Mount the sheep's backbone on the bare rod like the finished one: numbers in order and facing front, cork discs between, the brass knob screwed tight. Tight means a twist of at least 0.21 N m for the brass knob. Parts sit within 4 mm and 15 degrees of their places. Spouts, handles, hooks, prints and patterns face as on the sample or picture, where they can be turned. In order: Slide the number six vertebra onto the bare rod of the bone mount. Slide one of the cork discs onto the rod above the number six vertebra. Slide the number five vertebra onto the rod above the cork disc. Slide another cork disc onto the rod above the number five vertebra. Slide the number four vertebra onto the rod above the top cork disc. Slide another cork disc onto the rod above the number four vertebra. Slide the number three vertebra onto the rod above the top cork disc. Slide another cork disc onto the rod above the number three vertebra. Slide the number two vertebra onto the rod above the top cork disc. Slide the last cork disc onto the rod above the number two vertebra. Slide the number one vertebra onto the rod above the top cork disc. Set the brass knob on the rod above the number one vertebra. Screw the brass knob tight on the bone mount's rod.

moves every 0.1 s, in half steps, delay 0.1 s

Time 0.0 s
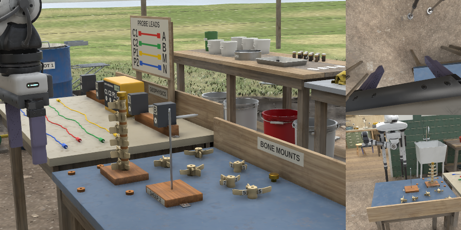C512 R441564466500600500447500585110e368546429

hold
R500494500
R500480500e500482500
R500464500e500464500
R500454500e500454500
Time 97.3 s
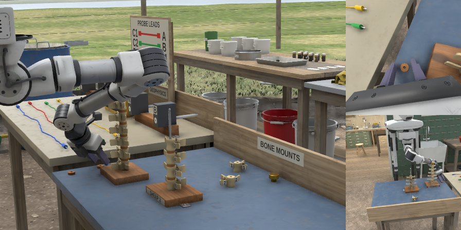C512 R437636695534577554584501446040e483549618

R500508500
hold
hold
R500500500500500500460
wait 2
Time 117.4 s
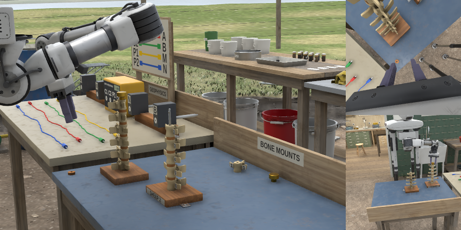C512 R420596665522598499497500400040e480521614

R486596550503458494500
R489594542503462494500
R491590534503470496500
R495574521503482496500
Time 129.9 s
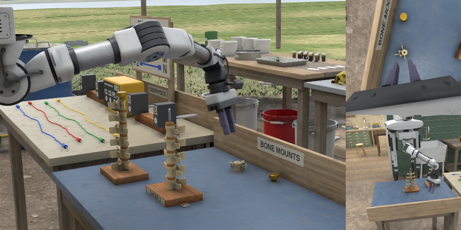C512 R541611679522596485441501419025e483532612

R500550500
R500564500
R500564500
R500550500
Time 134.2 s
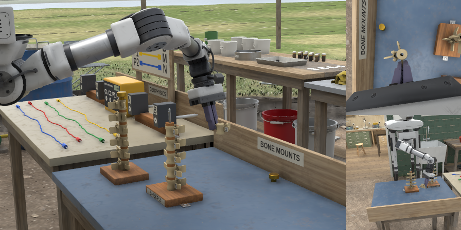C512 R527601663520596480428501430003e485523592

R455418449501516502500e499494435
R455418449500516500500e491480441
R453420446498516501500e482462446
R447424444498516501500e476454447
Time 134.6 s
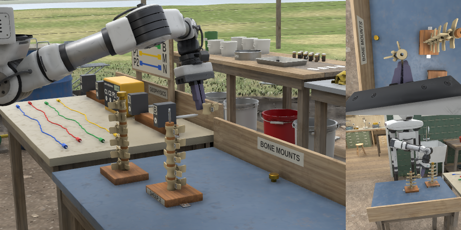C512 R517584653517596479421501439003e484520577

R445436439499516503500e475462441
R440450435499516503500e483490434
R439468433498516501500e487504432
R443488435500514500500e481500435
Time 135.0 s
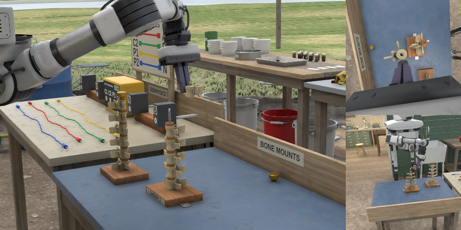C512 R505569640515596477414500448003e479513565

R451510447501512502500e482500446
R463524461499508503500
R479528477
R491526491
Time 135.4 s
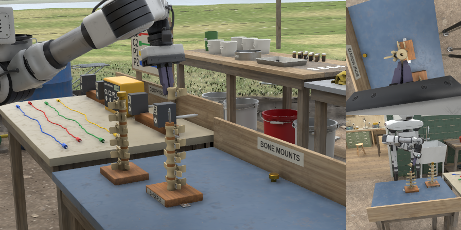C512 R494570629513596475410500456003e476513553

R499520498
R500512500
hold
R500500500500502500500
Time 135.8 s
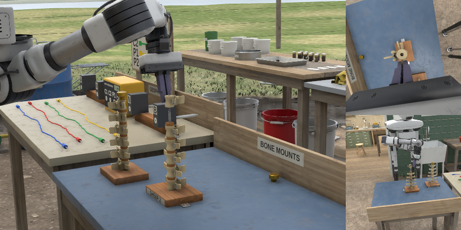C512 R493575627512596475410500456003e476515552

hold
hold
hold
R500502500
R500506500
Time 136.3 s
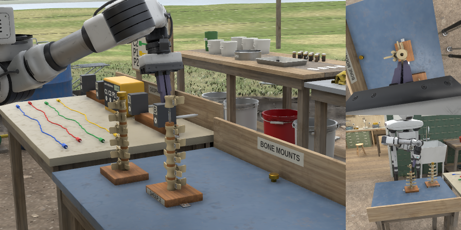C512 R493575627512596475410500457003e476515552

R500506500
R500506500
R500508500
R500510500
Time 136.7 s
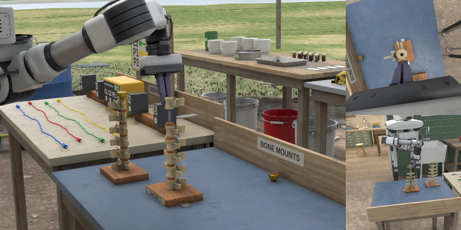C512 R493576627512596475410500457003e477516552

R500510500
R500508500
R500506500
R500506500
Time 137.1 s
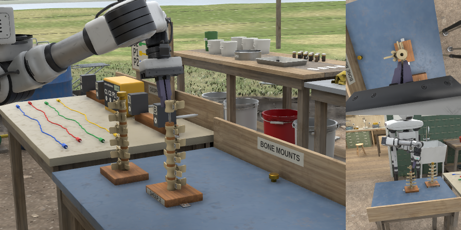C512 R493578627512596475410500457003e477517552

hold
hold
hold
R500510500e499498498
R500520500e500500500
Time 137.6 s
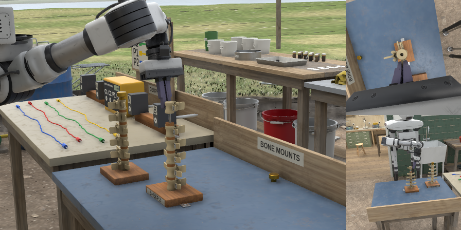C512 R493579627512596475410500457003e477517552

R500526500
R500528500
R500520500
R500510500502500499521
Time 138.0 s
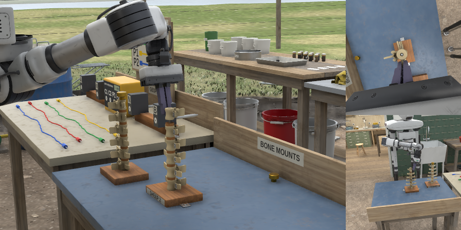C512 R493584627512596475410500457003e478519552

hold
R500502500
hold
hold
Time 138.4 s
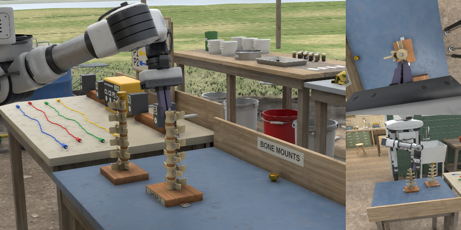C512 R493585627512596476410500457006e478519552

hold
hold
hold
R497492506
R493480513
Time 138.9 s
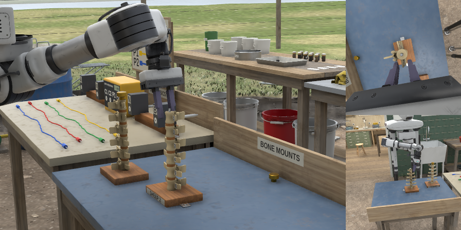C512 R493585627512596476410500457024e478520552

R491466525500498500500
R493458538498494501500
R511468551497486499500e509484552
R533488562496474497524e515496558
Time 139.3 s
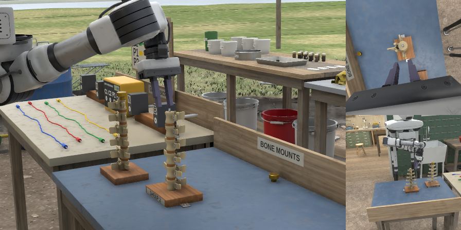C512 R492578634513596475411500454024e479517556

R555504573496464497500e521510568
R567514580495456496500e521518573
R579526571494452494500e519526560
R586534559496448493500e516530546
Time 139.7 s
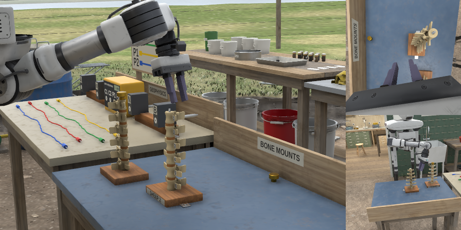C512 R504579649522595477428500431037e483518571

R594542540496448493500e512530523
R596550523498448492500e512534505
R598556505499450494500e510536488
R596558492499452494500
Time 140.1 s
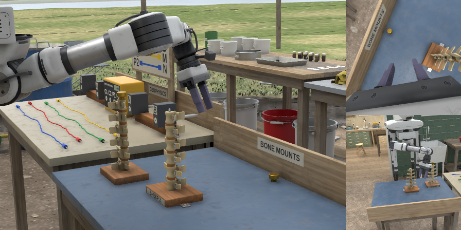C512 R524588657533593485458500409048e486525577

R594560486500452491500
R594560484500454491500
R593560482501454493500
R592560481501454493500e504544473
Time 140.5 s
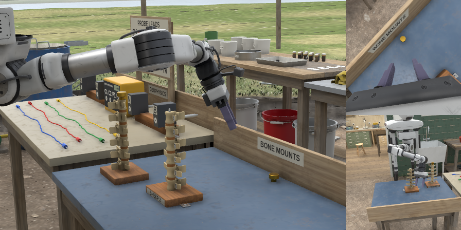C512 R544601654541591496492500400048e488534573

R590560481501456493500e503544480
R588558482503458494500e502550483
R579564483503460494500e503556489
R567568485502466495500e503554496
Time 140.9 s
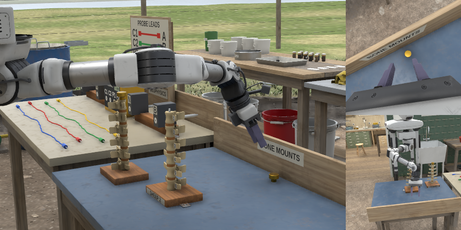C512 R563613651544589511524501403048e489544569

R543560491502478495500e503544505
R520550496501490497500e499532503
R508532498
R504520498
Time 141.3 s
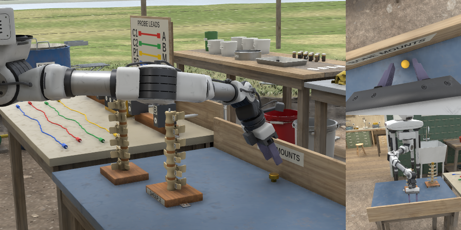C512 R570625649544588517537500407048e489553570

hold
hold
hold
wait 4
R500506500
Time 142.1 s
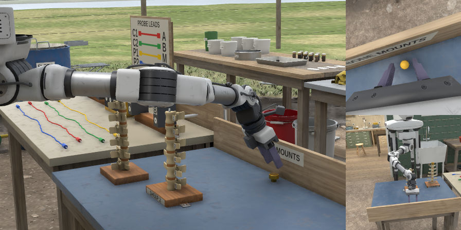C512 R571627649544588517537500407048e489555570

R500516500
R498530501
R498540501
R500538500
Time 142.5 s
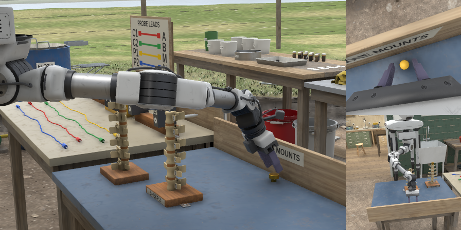C512 R570631649544588518537500407048e489557571

R502532499
R500520500
R500510500
hold
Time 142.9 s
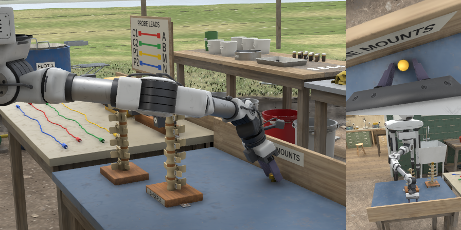C512 R571637649544588517537500407048e489561572

hold
R500500500500500500460
R500500500500500500460
R500500500500500500460
hold
R500500500500500500460
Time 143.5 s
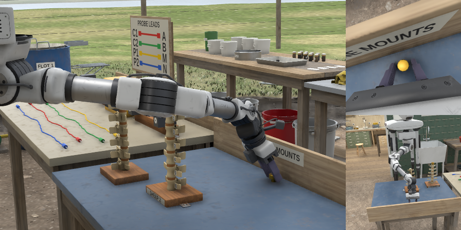C512 R571637649544588517537500407035e489561572

R500500500500500500471
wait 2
R500490500
R497474499
R491446496502498499500e499462478
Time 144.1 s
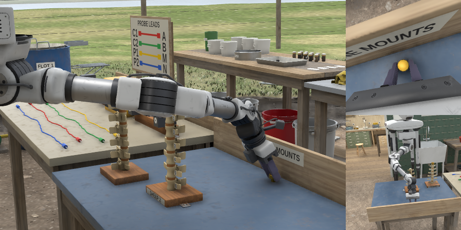C512 R571637649544588517537500407029e489561572

R480424492500494500500
R459414483500488500500
R439418478501484502500
R431418473501482502500e478444425
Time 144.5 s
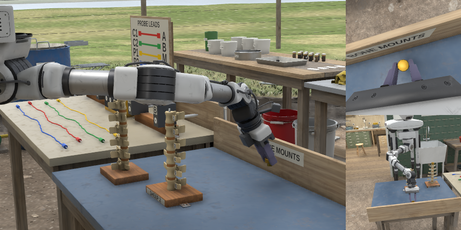C512 R566623647544588520541500409029e488551564

R430418474501480502500
R427420473498480501500
R427418473498482501500
R427418473501482502500e464450442
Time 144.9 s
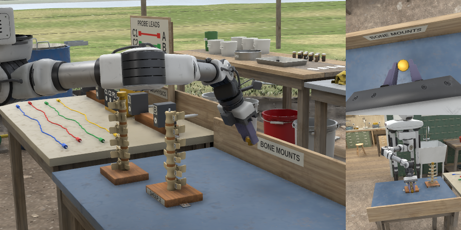C512 R553607642541588525552501414029e482540549

R427420473501480502500e461452444
R428420475500480500500e460458446
R427420473500480500500e459466449
R426422472501480502500e455468449
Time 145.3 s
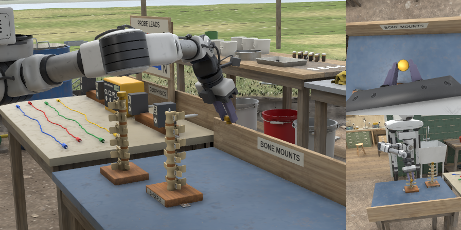C512 R535588636537588531564500423029e474530536

R423426471501480502500e453474450
R418434469500480500500e451480451
R413444469500480500500e449484450
R411464468499480503500e450498449
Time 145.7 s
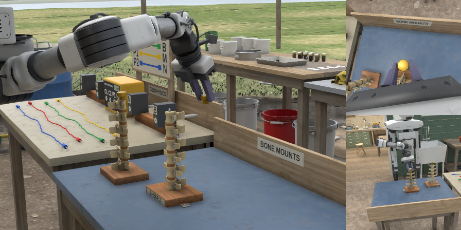C512 R518572630532588536575500434029e463524525

R412482467499482503500e451508451
R426504472501486502500e457514457
R441520479501488502500
R465528489
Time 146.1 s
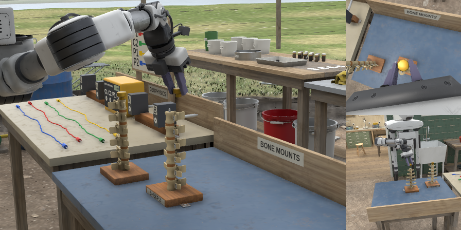C512 R500568623527588539583500444029e453525516

R486528496
R497520499
R500510500
R500504500
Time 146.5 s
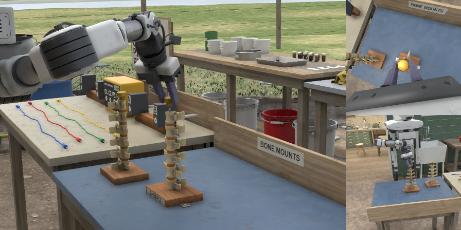C512 R495573622525588540584501446029e451528513

hold
hold
hold
R499502498
R499506498
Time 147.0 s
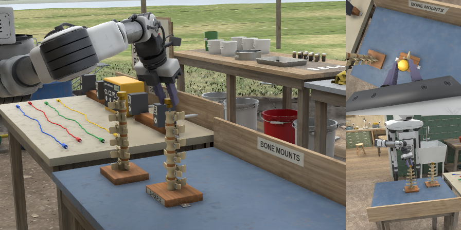C512 R495574622525588540584501446029e451529513

R500510500
R500512500e499500498
R498512501e499500498
R500500500
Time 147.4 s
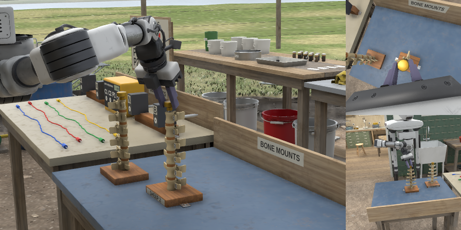C512 R495576622525588540584500446029e451529513

hold
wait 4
R498500501500500500516
hold
R497500499500498500500
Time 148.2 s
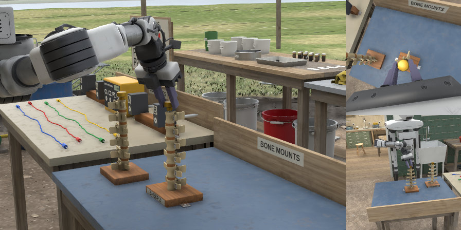C512 R495576622525588540584500446029e451529513

hold
hold
R502500499496500502500
R502500499489500506500
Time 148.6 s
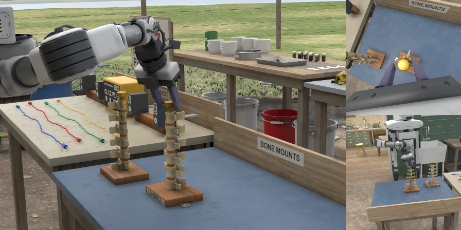C512 R495576622525588540585501447045e451530512

R500502500480500513500
R499502498467500520500
R499502498460500523500e563474571
R499502498459500524500e573508572
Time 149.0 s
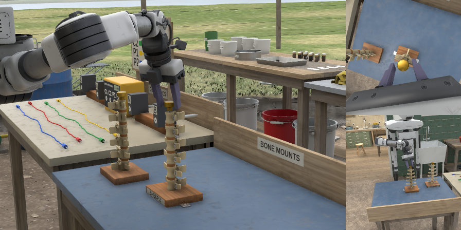C512 R495576621514596523585500447045e457523519

R499504498466500521500e560512565
R499502498476500515460
R499500498486500508460
R500498500495500503460
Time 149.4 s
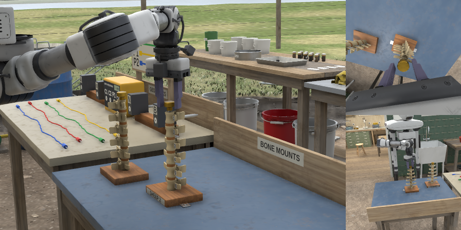C512 R495577621501600502585500447045e469524532

hold
R500500500
R500500500500500500468
hold
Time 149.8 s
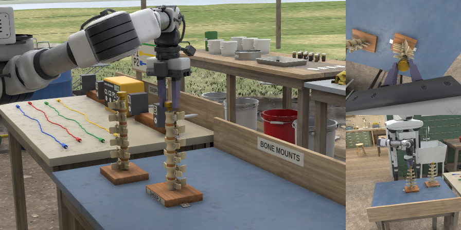C512 R495577621500600500585500447029e470523534

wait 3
R500500500500550500500
R500500500500600500500e497494499
R500500500500618500500
R500500500500618500500e497494499
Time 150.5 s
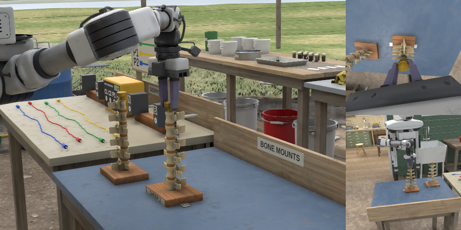C512 R495577621500600500560500420029e469522534

R500500500499620498500e499498498
R500500500499620498500
R500502500500620500500e500500500
R499502498500620500500e500502500
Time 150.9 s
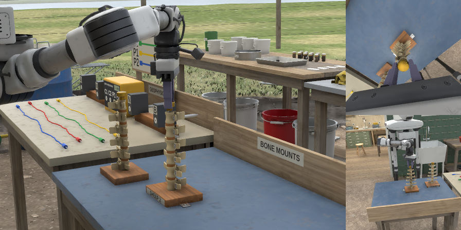C512 R495577621500600501477501403029e469520534

R499502498500618500500e502506499
R499502498500618500500
R499502498500620500500e500502500
R499502498500620500500
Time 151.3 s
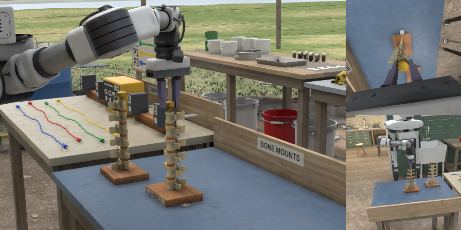C512 R495577621500600501410500456029e469520534

R499502498500620500500e502508499
R499502498500620500500
R499502498500618500500e504510498
R499502498500618500500
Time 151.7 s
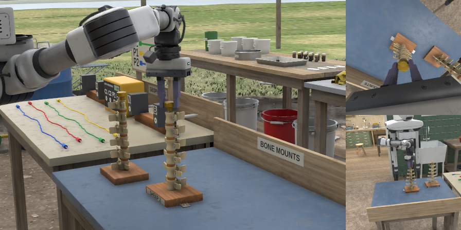C512 R495577621500600501409500542029e469520534

R499502498498620501500e501502497
R497502499498620501500
R497502499500620500500e501506497
R497502499500620500500
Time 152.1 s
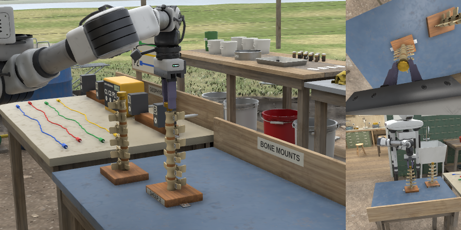C512 R495577621500600501475499597029e469520534

R497502499500618500500e502506499
R497502499500618500500e501506497
R497502499501620502500e499502498
R497502499501620502511e499500498
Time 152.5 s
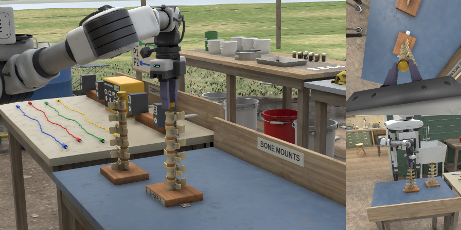C512 R495577621500600500559499581029e469521534

R497502499500618500500
R498502501500610500500
R498502501500570500500
R500500500500526500500
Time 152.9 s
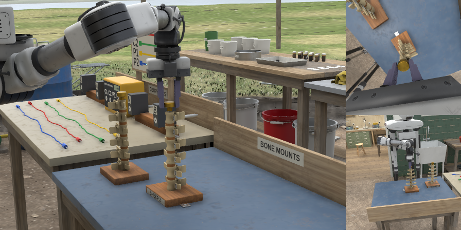C512 R495577621500600500600500508037e468518534

hold
hold
hold
hold
R500500500500450500500e505516497
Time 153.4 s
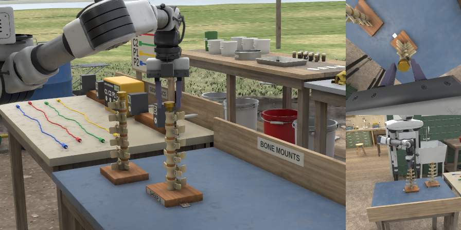C512 R495577621500600500600500496040e467517534

R500500500500402500500
R500500500500382500500e516544496
R500500500500380500500
R500500500500380500500e513538500
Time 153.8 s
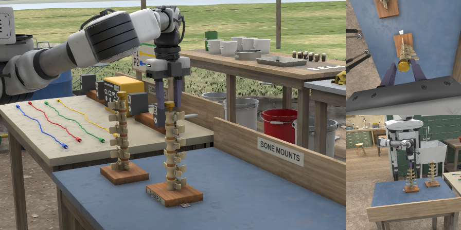C512 R495577621500600501580500560040e469523534

R500500500500380500500
R500500500500378500500e513538502
R500500500500378500500
R500500500498380501500e504506503
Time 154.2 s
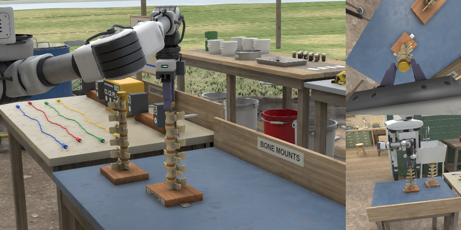C512 R495577621500600501502499600040e472532534

R500500500498380501500e499490503
R500500500500380500500
R500500500500380500500e500500500
R500500500500380500500e497490499
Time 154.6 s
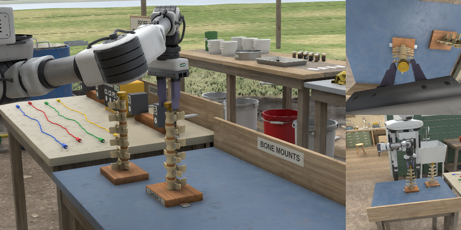C512 R495577621500600501424499565040e473534534

R499500498500380500500e500500500
R500500500500380500500e499498498
R502500499500380500500e501502502
R500500500500378500500e498494501
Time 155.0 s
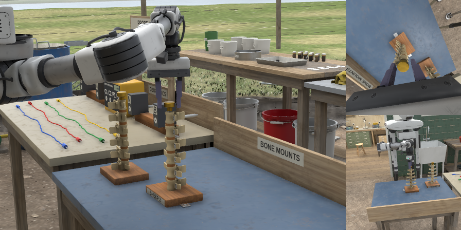C512 R495577621500600500402500481040e473533534

R500500500500378500500e498498496
R500500500500380500500e504510503
R500500500500380500500e500500500
R500500500500380500500e499498498
